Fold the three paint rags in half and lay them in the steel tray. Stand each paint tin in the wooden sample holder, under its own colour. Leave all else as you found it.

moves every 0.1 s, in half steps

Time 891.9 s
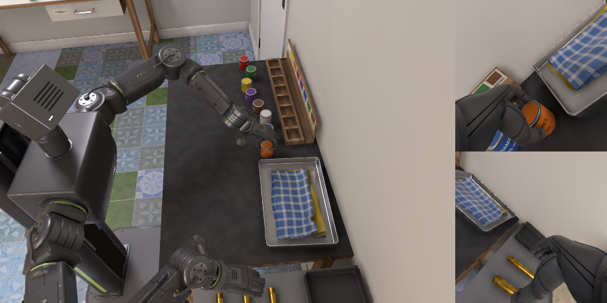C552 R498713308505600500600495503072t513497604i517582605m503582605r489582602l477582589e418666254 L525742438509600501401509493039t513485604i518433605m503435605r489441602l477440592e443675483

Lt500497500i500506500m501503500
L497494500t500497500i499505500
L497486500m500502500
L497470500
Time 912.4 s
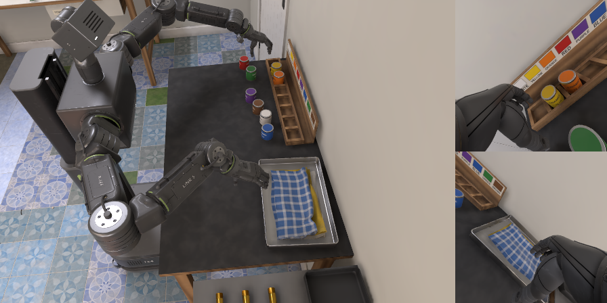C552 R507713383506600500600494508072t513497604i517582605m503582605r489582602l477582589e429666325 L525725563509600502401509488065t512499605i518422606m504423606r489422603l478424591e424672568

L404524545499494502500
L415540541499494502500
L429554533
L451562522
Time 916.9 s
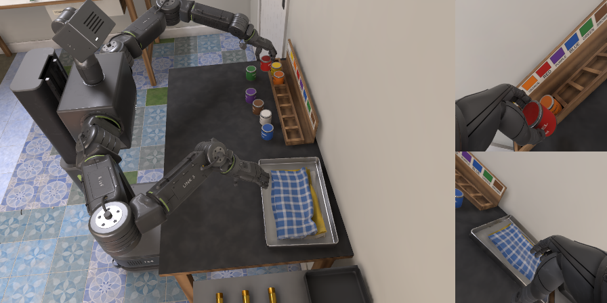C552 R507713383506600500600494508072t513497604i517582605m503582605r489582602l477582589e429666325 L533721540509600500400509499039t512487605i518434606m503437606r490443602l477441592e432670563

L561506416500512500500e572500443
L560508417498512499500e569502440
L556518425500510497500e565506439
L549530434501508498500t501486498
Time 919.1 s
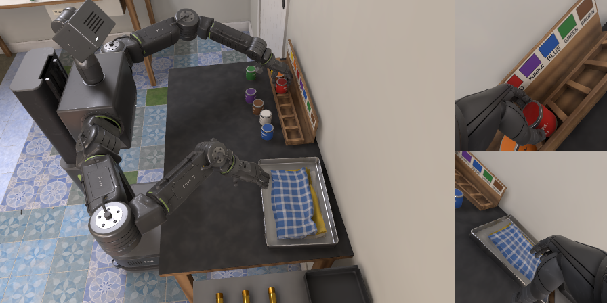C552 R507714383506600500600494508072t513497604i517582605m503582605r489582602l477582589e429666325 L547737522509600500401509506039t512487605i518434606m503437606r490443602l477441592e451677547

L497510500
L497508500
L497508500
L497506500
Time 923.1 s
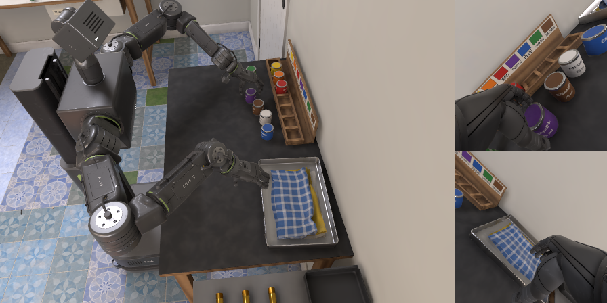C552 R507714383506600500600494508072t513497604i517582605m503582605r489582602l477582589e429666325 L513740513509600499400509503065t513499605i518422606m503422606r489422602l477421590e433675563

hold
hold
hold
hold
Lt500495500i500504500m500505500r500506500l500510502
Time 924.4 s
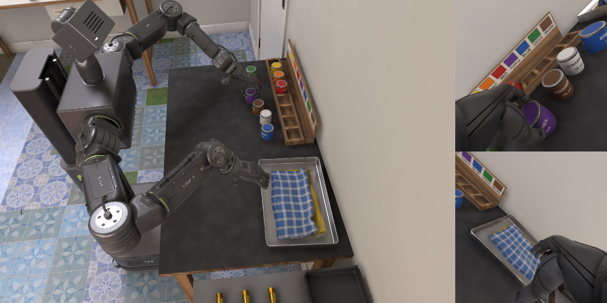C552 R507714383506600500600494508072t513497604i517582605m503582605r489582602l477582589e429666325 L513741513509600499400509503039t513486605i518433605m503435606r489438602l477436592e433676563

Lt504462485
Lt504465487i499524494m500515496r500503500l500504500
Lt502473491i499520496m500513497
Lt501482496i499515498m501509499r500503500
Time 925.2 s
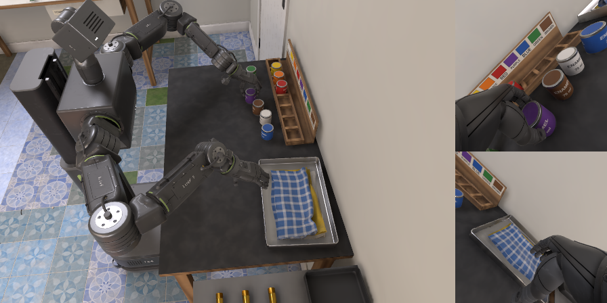C552 R507714383506600500600494508072t513497604i517582605m503582605r489582602l477582589e429666325 L513741513509600499400509503040t513487605i518434605m503436606r489442602l477440592e433676563

L499490502t500490498i499507499
L500476500t501485498i499508499m500505499e501486498
L500458500t501481497i499510499e497474500
L503442500t501480496m501506498
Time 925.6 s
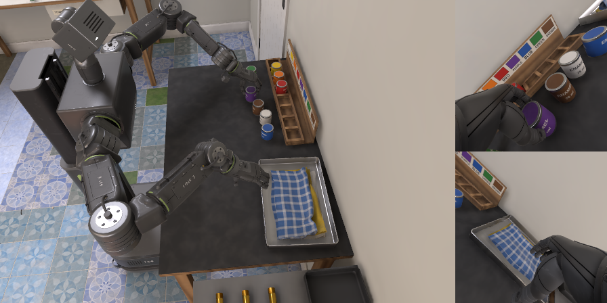C552 R507714383506600500600494508072t513497604i517582605m503582605r489582602l477582589e429666325 L514738513509600499400509503039t513487604i518434605m503436606r489442602l477440592e433674563

L511428496t501480496i500512498
L525422495t501479496i500513498m501507498
L546434488t502478495i499514498m500508498
L567452485500502500500t502477494
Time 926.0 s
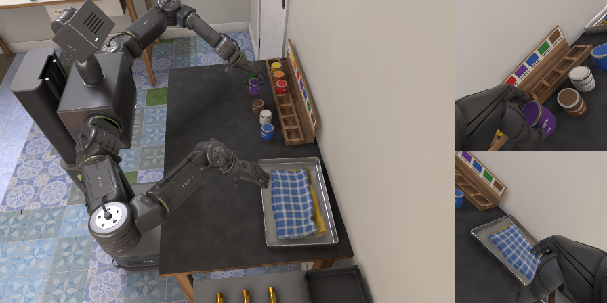C552 R507713383506600500600494508072t513497604i517582605m503582605r489582602l477582589e429667325 L518727512508600499400509503039t513486604i518434606m503436605r489442602l477440592e434669562

L582472482500504500500t502478495
L589484480t502479495e564492444
L589494480501504498500t501481496e565498439
L589502480501506498500i500513498m501507498e563504435
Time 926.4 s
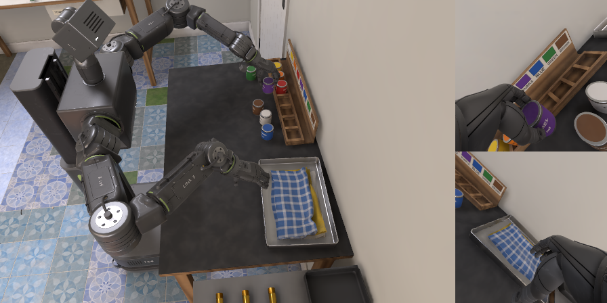C552 R507713383506600500600494508072t513497604i517582605m503582605r489582602l477582589e429666325 L533724509508600499400508506039t513486604i518434606m502436605r489442602l477440592e443668554

L585512481t501482497i500512498
L579520482t501483497m501506499
L561532485500502497500
L543540491
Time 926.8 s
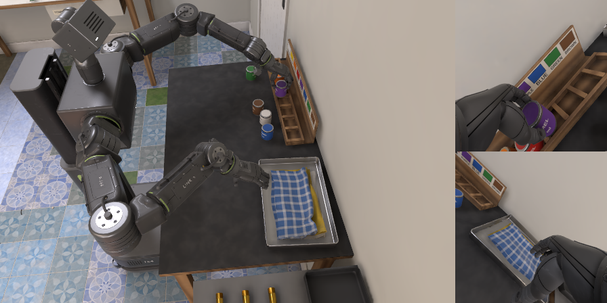C552 R507714383506600500600494508072t513497604i517582605m503582605r489582602l477582589e429666325 L544727506508600499401508508039t513487605i518434606m503436606r489442602l477440592e452670544

L524540496i499511499
L511532499t501483497
hold
L500508500
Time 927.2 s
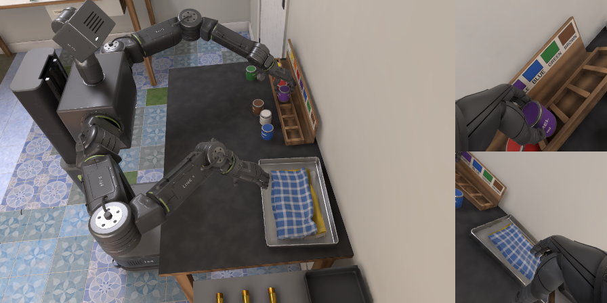C552 R507714383506600500600494508072t513497604i517582605m503582605r489582602l477582589e429666325 L548733505508600499401508508039t513487605i518434606m503436606r489442602l477440592e455674541

Lt501485497i499510498
hold
Lt500486498m500505499
Lt501484497
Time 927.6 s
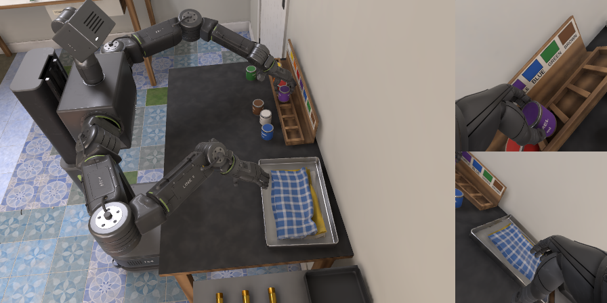C552 R507714383506600500600494508072t513497604i517582605m503582605r489582602l477582589e429666325 L548733505509600499401509508039t513487605i518434605m503436606r489442602l477440592e455674541

L499500502t501481496i500511498m501506498
L500504503t501480496i500512498
L502508501t501480496
L500512500
L500514500t501479495
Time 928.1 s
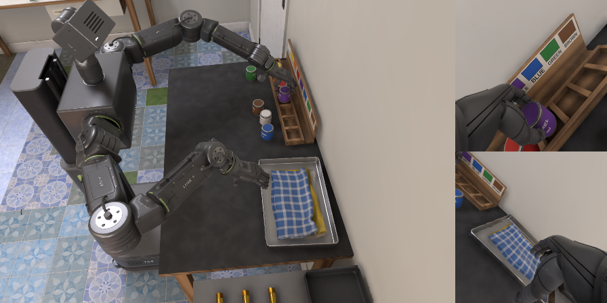C552 R507714383506600500600494508072t513497604i517582605m503582605r489582602l477582589e429666325 L549735506509600499401509508039t513487604i518434605m503436605r489442602l477440592e455675540

L497514500
L497512500
L496512502
L497510500
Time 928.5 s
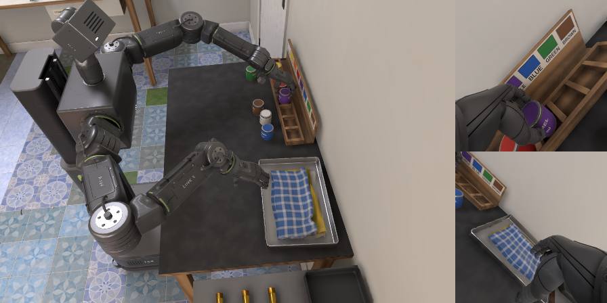C552 R507714383506600500600494508072t513497604i517582605m503582605r489582602l477582589e429666325 L549737506509600499401509508039t513486604i518434605m503436605r489442602l477440592e455677540

L497510500
L497508500
L499508502
L497506503
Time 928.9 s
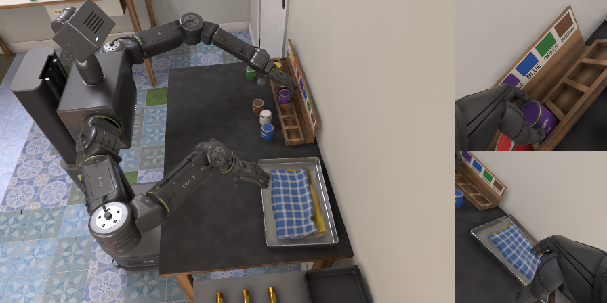C552 R507714383506600500600494508072t513497604i517582605m503582605r489582602l477582589e429666325 L549739506509600499401509508039t513486604i518434605m503436605r489442602l477440592e456678540

L497506500
L497504500
Lt502480496i499513498m500508498
hold
hold
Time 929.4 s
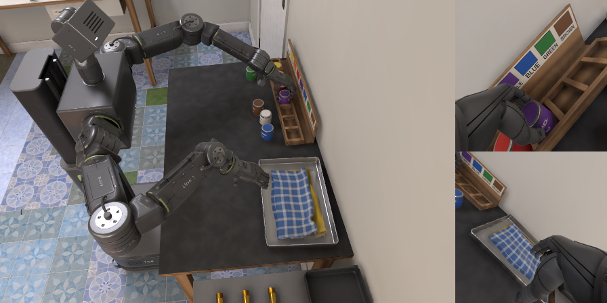C552 R507714383506600500600494508072t513497604i517582605m503582605r489582602l477582589e429666325 L549740506509600499401509508040t513486604i518433605m503435605r489442602l477440592e456678539

Lt501490498i499507499m500504499
Lt500499500i501500500m501500500
Lt500501500i500499500m500499500r500499500l500499500
Lt500501500i500498500m500498500r500498500l500498500
Lt500502500i500498500m500498500r500497500l500497500
Lt500502500i500497500m500497500r500496500l500496500
Lt500509500i500493500m500492500r500488500l500488500
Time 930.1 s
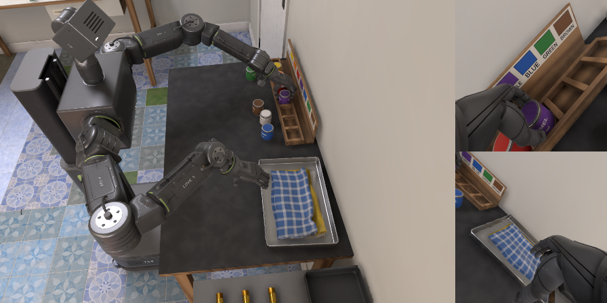C552 R507714383506600500600494508072t513497604i517582605m503582605r489582602l477582589e429666325 L549740506509600499401509508045t512489604i518430605m503432605r489439602l477437592e456678539

Lt500511500i499490500m500490500r500485501l501485499
Lt500509500i499494500r500486500
hold
Ll500498499
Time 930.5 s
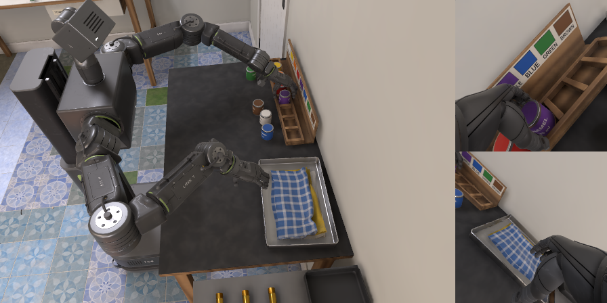C552 R507714383506600500600494508072t513497604i517582605m503582605r489582602l477582589e429666325 L549740506509600499401509508064t512499604i518422605m503423605r489424603l477423591e456678539

hold
hold
hold
L497486500l499497499e501490498
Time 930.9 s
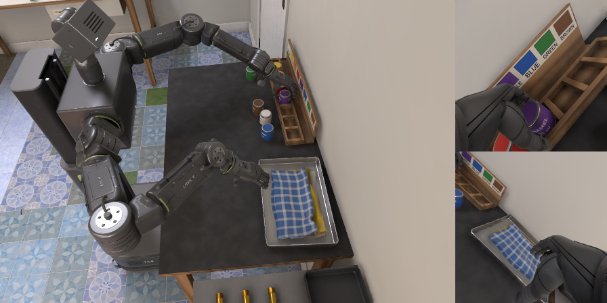C552 R507714383506600500600494508072t513497604i517582605m503582605r489582602l477582589e429666325 L549740506509600499401509508065t512500604i518422605m503423605r489422602l478424591e456678539

L496474502e501482498
L493452499
L487438497
L463434488
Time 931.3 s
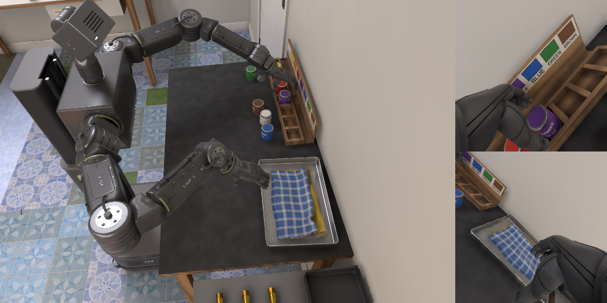C552 R507714383506600500600494508072t513497604i517582605m503582605r489582602l477582589e429666325 L548734506509600499401509508065t512500604i518422605m503423605r489422602l477422590e455674540

L440442479
L417458471500498500500
L406474467e464470541
L401496466
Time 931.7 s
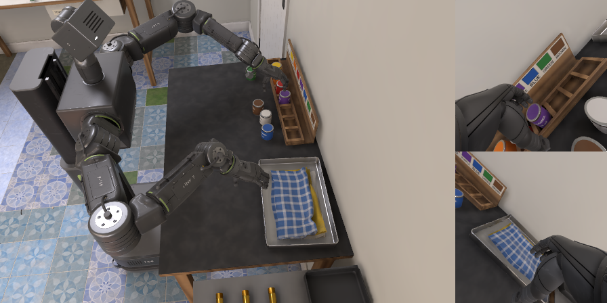C552 R507714383506600500600494508072t513497604i517582605m503582605r489582602l477582589e429666325 L535726501509600500401509507065t512500604i518422605m503423605r489422602l477422590e450669547

L403516464499498502500
L414538469
L431556474
L453566485
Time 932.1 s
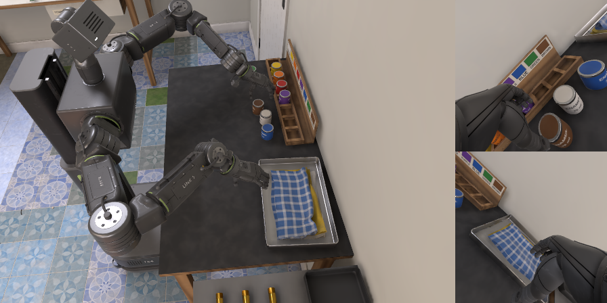C552 R507713383506600500600494508072t513497604i517582605m503582605r489582602l477582589e429666325 L522732496509600499401509506065t512500604i518422605m503423605r489422602l477422590e446669552

L472564490
L485554496e507522495
L491540498
hold
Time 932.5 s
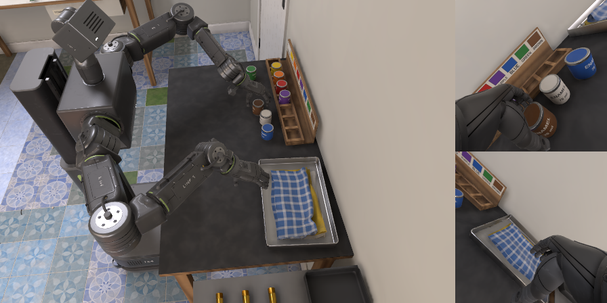C552 R507714383506600500600494508072t513497604i517582605m503582605r489582602l477582589e429666325 L520741495509600499401509506065t512500604i518422605m503423605r489422602l477422590e446674552

hold
hold
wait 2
Lt500494500i500505500m500505500r500505500l500506501
Lt500488500i500511500m500511500r500511500l500511501
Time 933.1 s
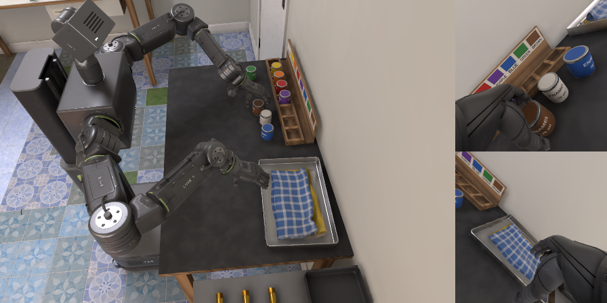C552 R507714383506600500600494508072t513497604i517582605m503582605r489582602l477582589e429666325 L520741495509600499401509506063t512499604i517423605m503423605r489423602l477423591e446674552

Lt500487500i500511500m500512500r500512500l500512501
Lt500489500i500511500m500510500r500510500l500508499
Lt501491499i500504499m500502499r500504500l500501499
Lt502477495i500511498m500503498
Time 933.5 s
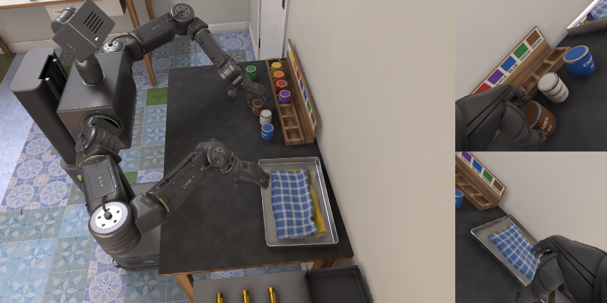C552 R507714383506600500600494508072t513497604i517582605m503582605r489582602l477582589e429666325 L520741495509600499401509506042t512488605i518433606m503435606r489435602l477435592e446674552

Lt504462487i500518496m500508497
Lt504461485i499522495m501510497
Lt504461484i499527494m501515497r500501500l500502500
Lt504464486i499526494r500505500l500505500
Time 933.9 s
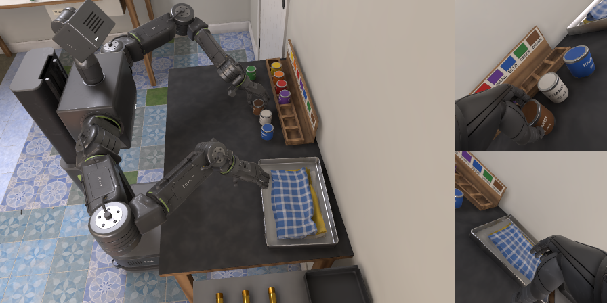C552 R507714383506600500600494508072t513497604i517582605m503582605r489582602l477582589e429666325 L520742495509600499401509506038t512483604i518432605m503433605r489436602l477434591e446674552

Lt504468488i499523495m500514497
Lt503473492i499519497m500511498
Lt503479494i499516497m500508498
Lt502487498i499511499m501506499
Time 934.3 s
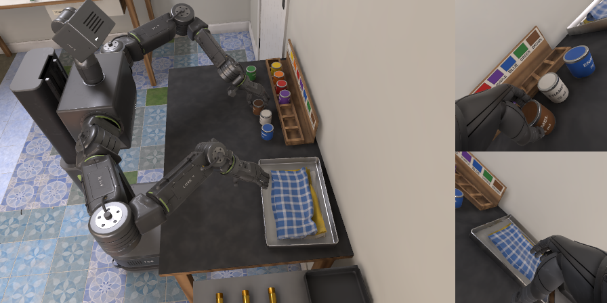C552 R507714383506600500600494508072t513497604i517582605m503582605r489582602l477582589e429666325 L520741495509600499401509506038t512484604i518432605m503434605r489440602l477439591e446674552

Lt501493499i499508499m501505499
L499488502t501493499
L499474502i499509499
L500452500t501487498i499510499
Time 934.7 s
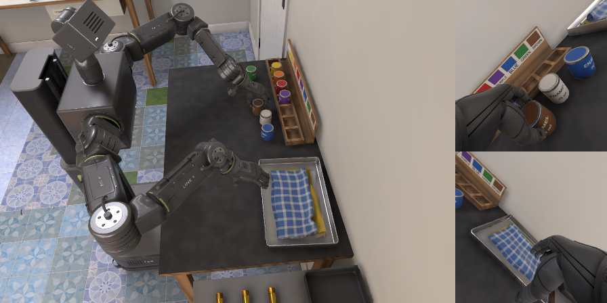C552 R507714383506600500600494508072t513497604i517582605m503582605r489582602l477582589e429666325 L520740495509600499401509506040t513487605i518433605m503435605r489441602l477439591e446674552

L501432496t501482496i499511499m500506499
L509418486t501478495i499512498
L519414474t501476494i500514498m501507499
L537430455500504500500t502475493i500516497m501508498e530462457
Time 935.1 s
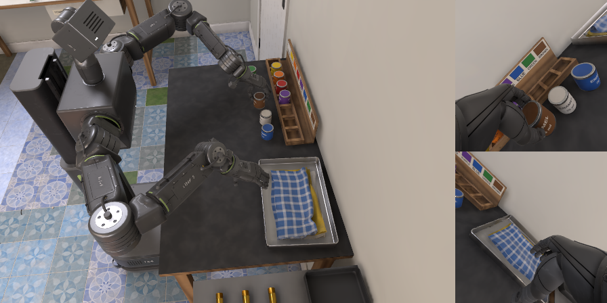C552 R507713383506600500600494508072t513497604i517582605m503582605r489582602l477582589e429666325 L521729493509600499401509506039t513486604i518433605m503435605r489441602l477439591e446668551

L552452436500506500500t502474493
L563470423500506500500t502476494
L567482418501506498500t502477494i499515497
L568490416501508498500t502479495i499514498m500507498
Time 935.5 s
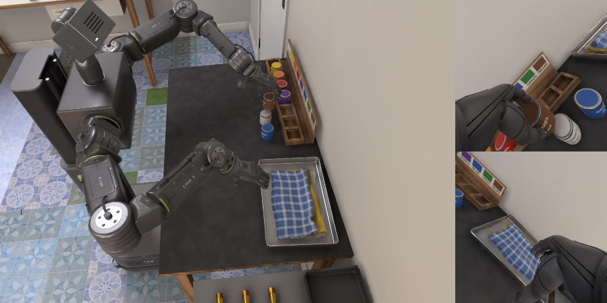C552 R507714383506600500600494508072t513497604i517582605m503582605r489582602l477582589e429666325 L530723484508600499401508509039t512485604i518433605m503435605r489441602l477439591e454665540

L568496416501508498500t502481495i499512498
L568500416498508499500t502482496m500506499
L567506418498508499500t502483497e543524396
L563516423500508497500e538528394
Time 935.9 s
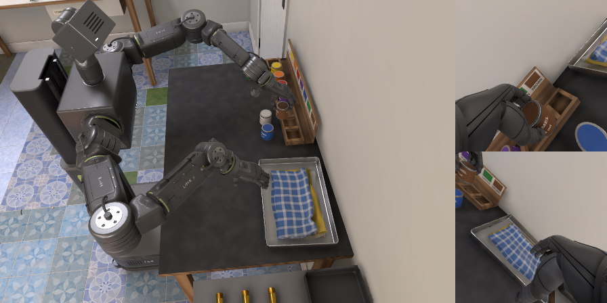C552 R507714383506600500600494508072t513497604i517582605m503582605r489582602l477582589e429666325 L541722470508600499401508513039t513486604i518433605m503435605r489441602l477439591e462668525

L557526430t502482496
L545540449
L528548466
L514546483t501479495i499513498
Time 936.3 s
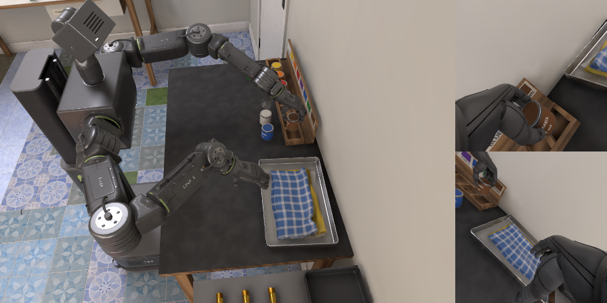C552 R507714383506600500600494508072t513497604i517582605m503582605r489582602l477582589e429666325 L551728459508600499402508516039t513486604i518433605m503435605r489441602l477439591e466673511

L506538492t501478495m501506498
hold
L500510500
Lt502478495
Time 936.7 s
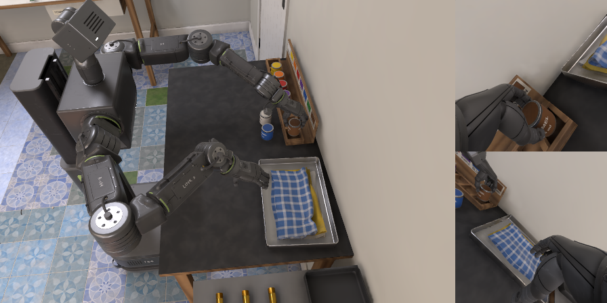C552 R507714383506600500600494508072t513497604i517582605m503582605r489582602l477582589e429666325 L552733458509600499402509516039t512486604i518433605m503435605r489441602l477439591e466677508

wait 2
L496498502
hold
L496500502
L496504502
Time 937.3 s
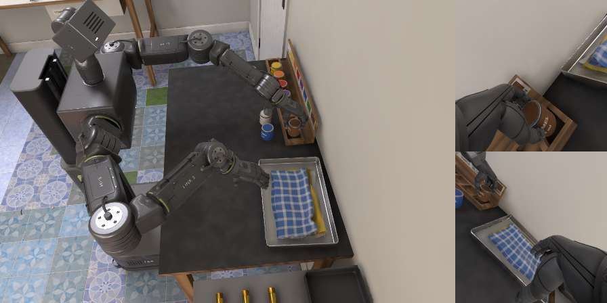C552 R507714383506600500600494508072t513497604i517582605m503582605r489582602l477582589e429666325 L552733457509600499402509516039t512486604i518433605m503435605r489441602l477439591e466677508

L496508502
L496512502
L496512502t503477495i499514498m501507499
L497512503
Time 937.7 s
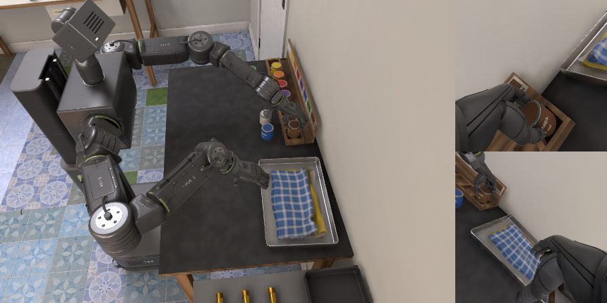C552 R507714383506600500600494508072t513497604i517582605m503582605r489582602l477582589e429666325 L552736458509600499402509516039t513485604i518433605m504435605r489441602l477439591e466678508

L497512503
L497512503t502479495
L496512502
L496510502t502481496i499514498
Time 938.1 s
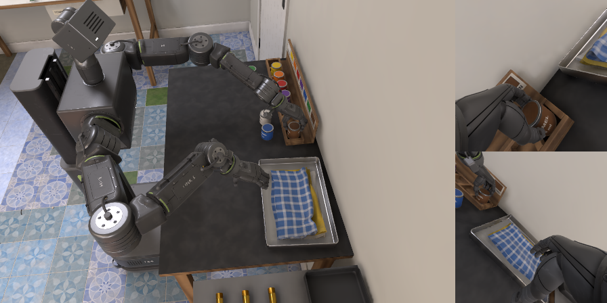C552 R507714383506600500600494508072t513497604i517582605m503582605r489582602l477582589e429666325 L552737458509600499402509516039t513485604i518433605m504435606r489441602l477439591e466679508

L496508502
L496506502
L497506500t501482496i499513498m500506498
L497504500
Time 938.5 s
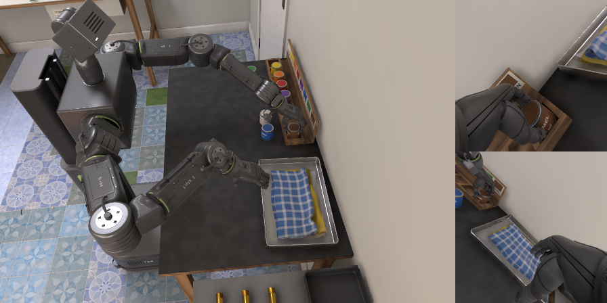C552 R507714383506600500600494508072t513497604i517582605m503582605r489582602l477582589e429666325 L552739458509600499402509516039t513486605i518433605m504435605r489441602l477439591e466680508

L497504500
Lt502480496
Lt502478495i499514498m500507499
L497500503t502477494i499515497m500508498
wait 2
Lt501488498i499508499m501504499
Lt500501500i500500501m501500500
Lt500501500i500499500m500499500r500499500l500499500
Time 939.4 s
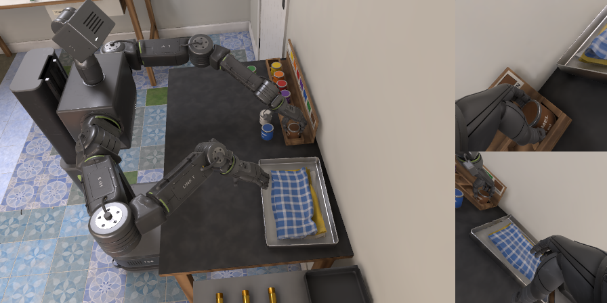C552 R507714383506600500600494508072t513497604i517582605m503582605r489582602l477582589e429666325 L552740458509600499402509516040t513486604i518432605m503434605r489441602l477439591e466681507

Lt500502500i500499500m500499500r500498500l500498500
Lt500502500i500498500m500498500r500497500l500497500
Lt500502500i500498500m500497500r500496500l500496500
Lt500509500i500492500m500492500r500487500l500488500
Lt500511500i500491500m500490500r500486500l500485499
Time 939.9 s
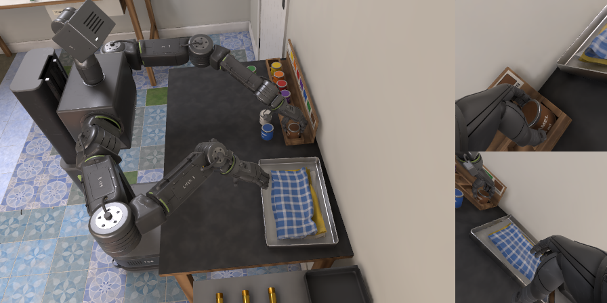C552 R507714383506600500600494508072t513497604i517582605m503582605r489582602l477582589e429666325 L552740458509600499402509516049t513490604i518428606m503430605r489435603l477432592e466681507

Li500494500r500487500
hold
Lm500499500
hold
hold
